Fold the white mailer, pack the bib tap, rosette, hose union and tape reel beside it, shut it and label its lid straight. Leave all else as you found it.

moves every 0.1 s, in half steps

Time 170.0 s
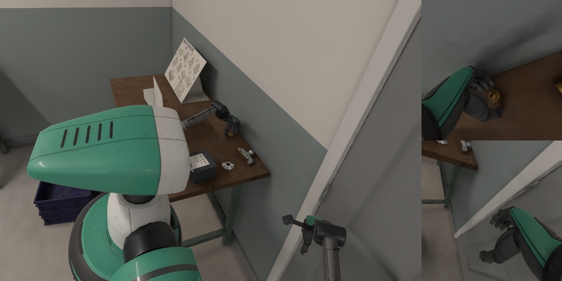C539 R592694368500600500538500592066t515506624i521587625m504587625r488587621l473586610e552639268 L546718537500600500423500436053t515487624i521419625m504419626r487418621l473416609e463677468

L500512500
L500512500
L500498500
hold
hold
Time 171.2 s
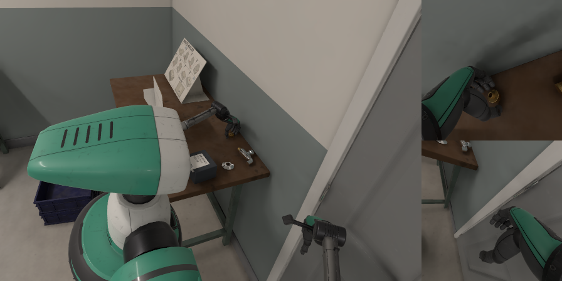C539 R592694368500600500538500592066t515506624i521587625m504587625r488587621l473586610e552639268 L546719537500600500423500436043t515482624i521424625m504424625r487423621l473420609e463677468

Lt500496500i500505500m500505500r500505500l500504500
Li500505500m500505500r500505500l500504500
Lt500497500i500505500m500505500r500505500l500504500
Lt500497500i500505500m500505500r500505500l499504500
Lt500496500i500505500m500505500r500505500l499504500
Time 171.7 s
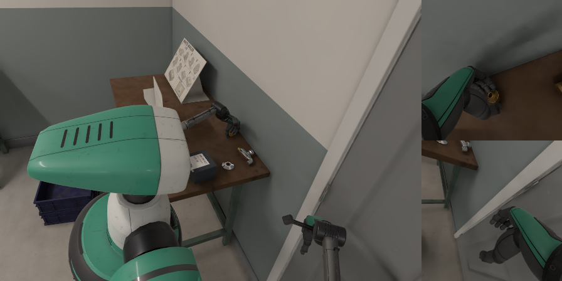C539 R592694368500600500538500592066t515506624i521587625m504587625r488587621l473586610e552639268 L546719537500600500423500436031t515478624i521432625m504432626r487431621l472426609e463677468

Lt500496500i500505500m500505500r500505500l500505500
Lt500496500i500505500m500506500r500505500l500505500
Lt500496500i500506500m500506500r500505500l500505500
Lt500501500i500500499m500506500r500505500l500505500
Lt500493499i500503499m500501499r500505500l500508500
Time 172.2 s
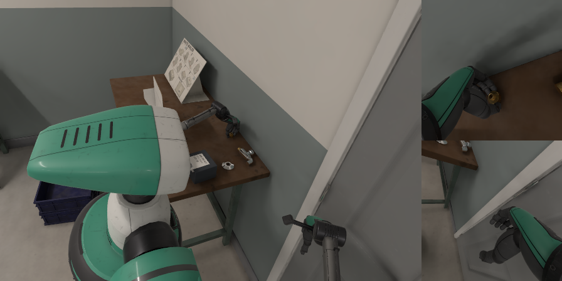C539 R592694368500600500538500592066t515506624i521587625m504587625r488587621l473586610e552639268 L546719537500600500423500436025t515477625i521436625m504438626r487439622l472434609e463677468

Lt501485496i500507498m500502498
Lt501480495i500509498m500502498
Lt501483495m500505498
Lt501483496i499511497m501507498r500502500l500502500
Lt501484496
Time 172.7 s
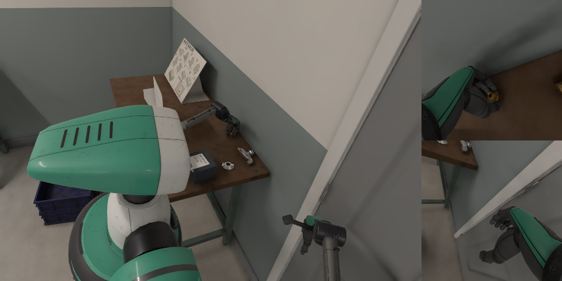C539 R592694368500600500538500592066t515506624i521587625m504587625r488587621l473586610e552639268 L546719537500600500423500436022t515473624i521436626m504437626r487443622l472441609e463677468

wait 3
Lt502482495i499511496
L500502500
Lt502481495
hold
Lt501480494i499512496
Lm500507497
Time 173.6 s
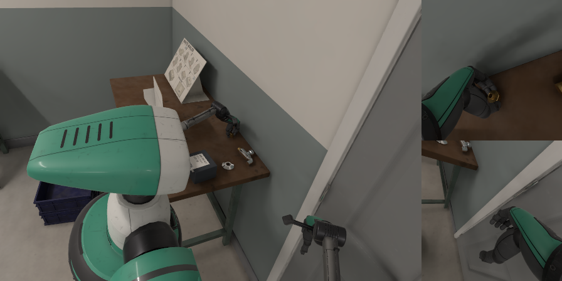C539 R592694367500600500538500592066t515506624i521587625m504587625r488587621l473586610e552639268 L546719537500600500423500436022t515474624i521437625m504437626r487443621l472441609e463677468

hold
R489500497 L497498499
R460500487500498500500 L497486499
R434500477500494500500 L497464499
R420498471500494500500 L497428499
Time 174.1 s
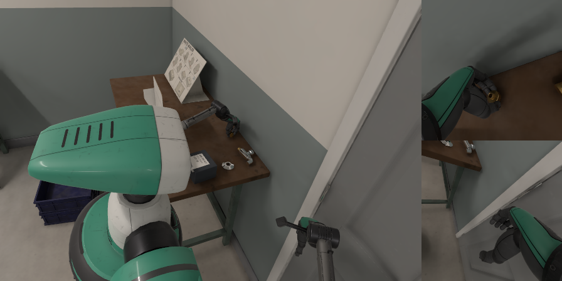C539 R586694365500600500537500593066t515506624i521587625m504587625r488587621l473586610e550640263 L546717537500600500423500437022t515474624i521437625m504437626r487443621l472441609e462677469

R419498470500494500500 L497412499500502500500
R420498471500494500500 L500426496500512500500
R434500477e475498465 L502454486501520502500
R462500488e485494480 L503468476500524500500
R487500496499498503500 L503472467500524500500
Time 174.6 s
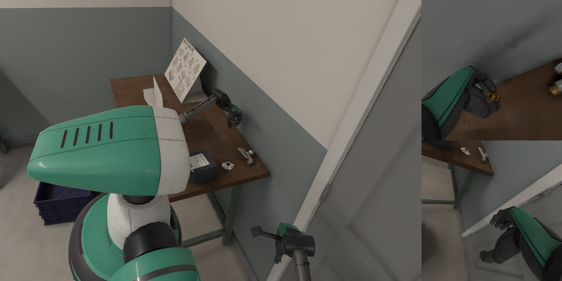C539 R569694359500600500533500594066t515506624i521587625m504587625r488587621l473586610e544640254 L546701534500600500416500445022t515474624i521437625m504437626r487443621l472441609e462672471

L504474455500526500500
L505476444500526500500
L507476431500524500500
L508478419498524501500
L509480408498524501500
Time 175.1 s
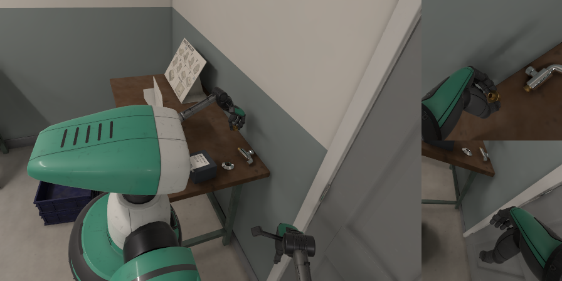C539 R568694359499600500533501595066t515506624i521587625m504587625r488587621l473586610e544640254 L548695519500600501406500465022t515474624i521437625m504437626r487443621l472441609e457673471

L509482399497524499500
L510484392497524499500
L511486386498524501500
L511488382500522500500
L510490380498522501500
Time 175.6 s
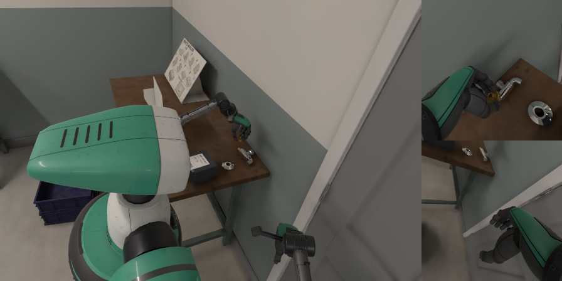C539 R568694359499600499533501595066t515506624i521587625m504587625r488587621l473586610e544640254 L550692492500600501401500485022t515474624i521437625m504437626r487443621l472441609e452677470

L511490382497520499500
L511492382498518501500
L513494381498518501500
L512494384498518501500
L512496384499516498500
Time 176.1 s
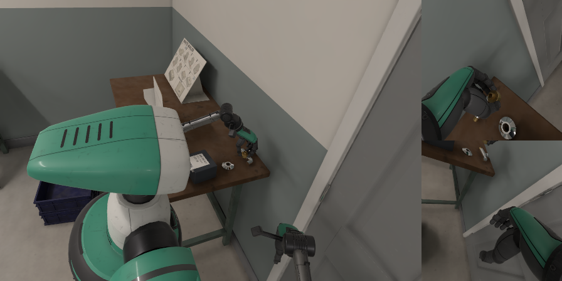C539 R568694359499600499533501595066t515506624i521587625m504587625r488587621l473586610e544640254 L553690462500600500400500501022t515474624i521437625m504437626r487443621l472441609e455680468

L511496382499516498500
L511496382498516501500
L511496382498514501500
L511498382500514500500
L511498382500514500500
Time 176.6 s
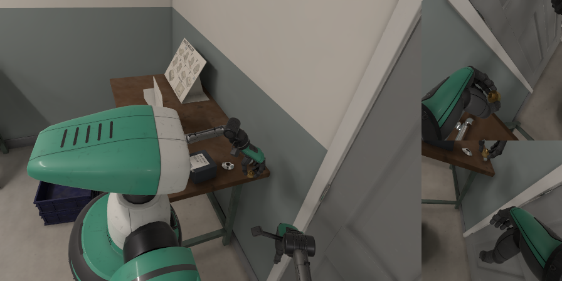C539 R569694359499600499533501595066t515506624i521587625m504587625r488587621l473586610e544640254 L556690433500600501401500514022t515474624i521437625m504437626r487443621l472441609e465685463

L512498384500514500500t500481494
L510498401497512499500
L506498441
L502498481500502500500
hold
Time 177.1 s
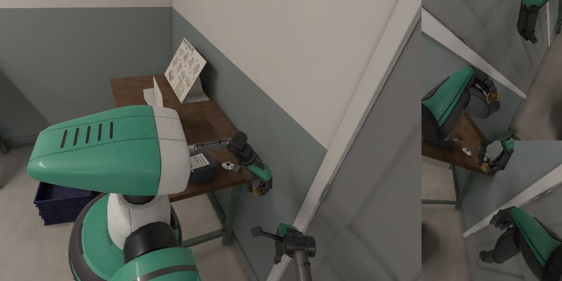C539 R569694359499600500533501595066t515506624i521587625m504587625r488587621l473586610e544640254 L558689413500600500402500521022t515474624i521437625m504437626r487443621l472441609e475687457

hold
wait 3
R500500500
hold
hold
B500500502
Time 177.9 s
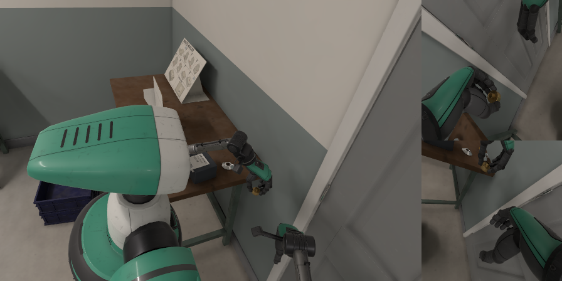C539 R569694359499600500533501595066t515506624i521587625m504587625r488587621l473586610e544640254 L558689414500600500402500521022t515474624i521437625m504437626r487443621l472441609e475687458

B500500508
B499501517
B499501529
B499501540
B499501550
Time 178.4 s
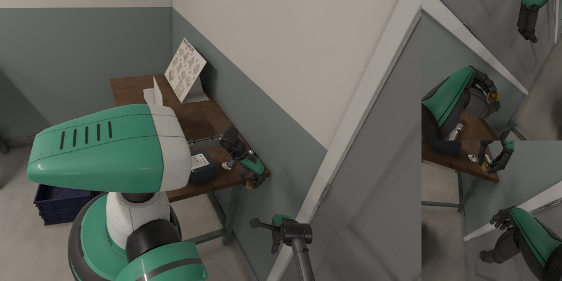C539 R567694369499600500524501597066t515506624i521587625m504587625r488587621l473586610e550640261 L551689423500600501401500512022t515474624i521437625m504437626r487443621l472441609e466687459

B498502559
B498503567
B498503574
B497502579
B497502583
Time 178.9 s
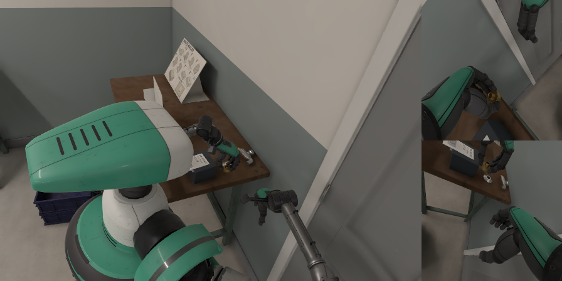C539 R557694396499600499499501600066t515506624i521587625m504587625r488587621l473586610e567640285 L529689444500600500401500488022t515474624i521437625m504437626r487443621l472441609e439687458

B497503585
B498503586
B497503586
B497502585
B497503581
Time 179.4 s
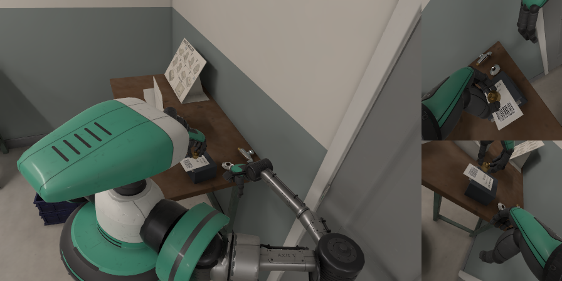C539 R537694423500600499470501595066t515506624i521587625m504587625r488587621l473586610e579640321 L496689461500600500409500459022t515474624i521437625m504437626r487443621l472441609e406687447

B498502576
B498502569
B498502562
Lt502481495 B498502554
B499502544
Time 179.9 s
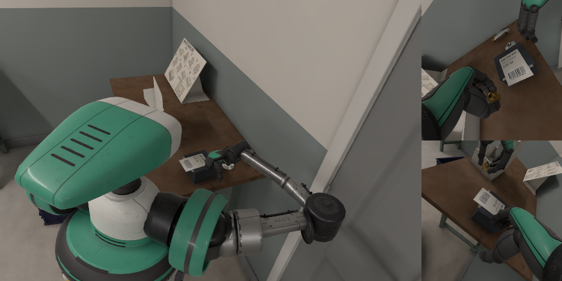C539 R517694439500600499449501586066t515506624i521587625m504587625r488587621l473586610e581640350 L469689466500600500420500440022t515474624i521437625m504437626r487443621l472441609e383687433

B499501534
B499501523
B500500512
B500504503
B501513499
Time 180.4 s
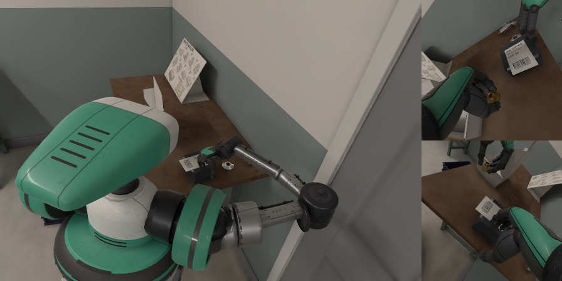C539 R512694442500600499444501583066t515506624i521587625m504587625r488587621l473586610e580640359 L462689467499600500424500435022t515474624i521437625m504437626r487443621l472441609e377687427

B502526500
B504538500
B504548501
B505555500
B505560501
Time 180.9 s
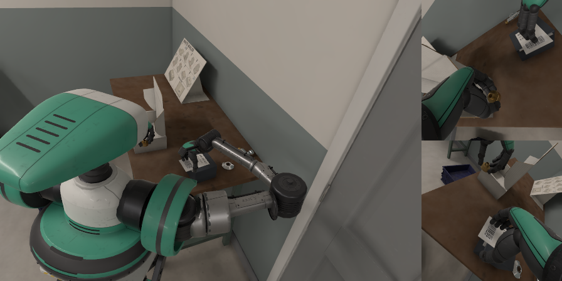C539 R491694451500600499444501583066t515506624i521587625m504587625r488587621l473586610e562640367 L441689476500600500424500435022t515474624i521437625m504437626r487443621l472441609e359687435

B505561500
B505560500
B505556500
B504549501
B503539501
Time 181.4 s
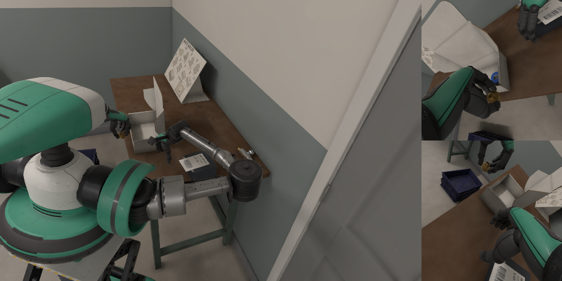C539 R464694462500600499444501583066t515506624i521587625m504587625r488587621l473586610e535640378 L414689486500600500424500435022t515474624i521437625m504437626r487443621l472441609e332687446

B503528500
B502516500
L507498496
hold
hold
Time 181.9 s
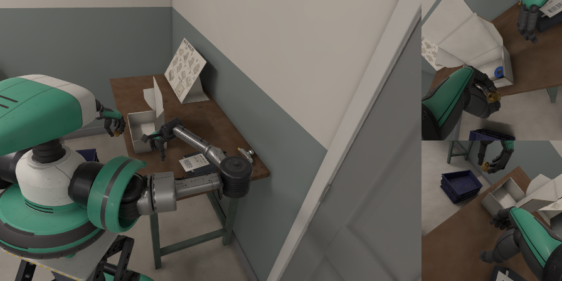C539 R460694464500600499444501583066t515506624i521587625m504587625r488587621l473586610e528640381 L410689488500600500424500435022t515474624i521437625m504437626r487443621l472441609e324687448

hold
hold
hold
hold
hold
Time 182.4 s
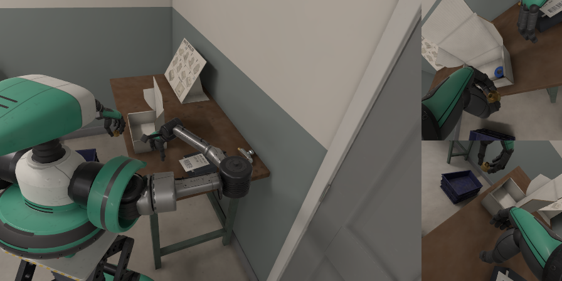C539 R459694464500600499444501583066t515506624i521587625m504587625r488587621l473586610e528640381 L409689488500600500424500435022t515474624i521437625m504437626r487443621l472441609e324687448

hold
hold
L520502530
L541506562
L555510582
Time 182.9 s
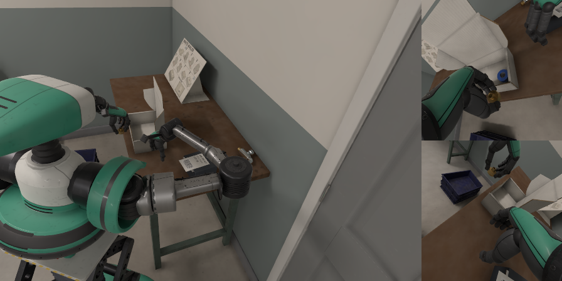C539 R459694464500600499444501583066t515506624i521587625m504587625r488587621l473586610e528640381 L414690496499600500424500435022t515474624i521437625m504437626r487443621l472441609e329687451

L558510583500502500500
L557508581
L555508580
L553508581
L555508580
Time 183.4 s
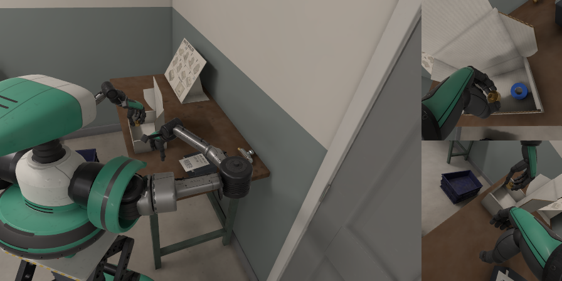C539 R459694464500600499444501583066t515506624i521587625m504587625r488587621l473586610e528640381 L428693516499600499423499436022t515474624i521437625m504437626r487443621l472441609e345681459

L555508580
L552508575502502499500
L535504550
hold
L501500502
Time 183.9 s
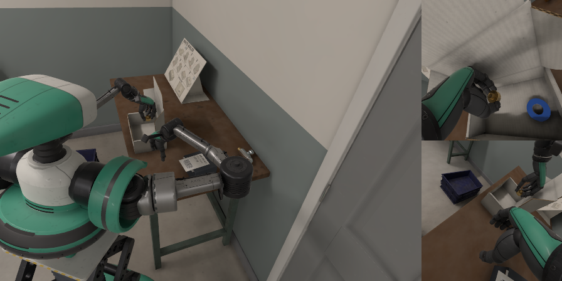C539 R459695464500600499444501583066t515506624i521587625m504587625r488587621l473586610e528640381 L437694529499600499423499437022t515474624i521437625m504437626r487443621l472441609e359674462

hold
hold
L500536500
L500570500
L498588496500500500500
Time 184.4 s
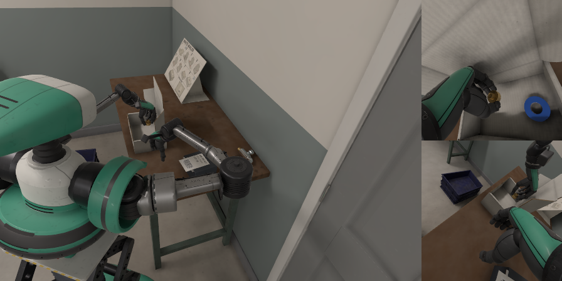C539 R459694464500600499444501583066t515506624i521587625m504587625r488587621l473586610e528640381 L437703529500600500423499437022t515474624i521437625m504437626r487443621l472441609e358677461

L499574498
L499560498
L501546497
L501536497
L499528498
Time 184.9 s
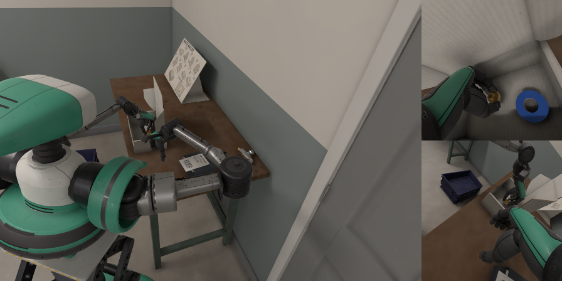C539 R459694464500600499444501583066t515506624i521587625m504587625r488587621l473586610e528640381 L437716528500600500423500437022t515474624i521437625m504437626r487443621l472441609e357683458

L500518500
L500512500
hold
hold
R539488511500502500500t500503500i500497500m500497500r500497500l499502499 Lt501486496i500510497m501505498
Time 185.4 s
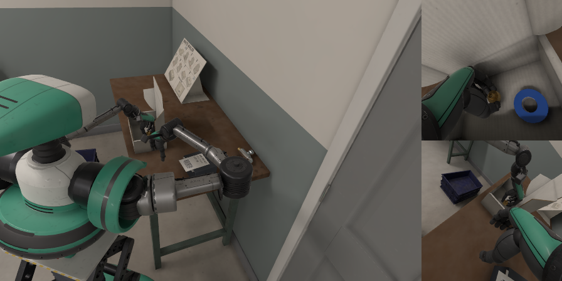C539 R459694464500600499444501583066t515506624i521587625m504587625r488587621l473586610e528640381 L437718528500600500423500437022t515474624i521437625m504437626r487443621l472441609e357684457

R579478522500504500500t500508500i500491500m500492500r500491500l499497499 Lt500495499i500503499m500502499
R605474529500506500500t500512500i500488500m500488500r500488500l499493499 Lt500501500i500499500m500499500r500499500l500499500
R607482528500506500500t500511500i500488500m500488500r500488500 Lt500501500m500499500r500498500l500498500
R605488529500508500500t500510500i500495500m500495500r500495500l500492499 Lt500501500i500498500m500498500r500497500l500497500
R603494530500508500500t500503500i500495500m500495500r500495500l500496500 L498498501t500502500i500497500m500497500r500497500l500497500
